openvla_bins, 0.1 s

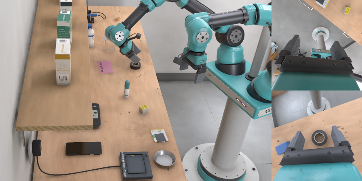R 7 -194 2180, 68 60 42, -2 59 -80, 82. L 228 -70 1598, -8 80 59, -48 -55 68, 94. Camera 1200, 8 -80 -59

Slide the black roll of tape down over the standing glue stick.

127 135 133 128 128 128 222 128 128 128 128 128 128 255
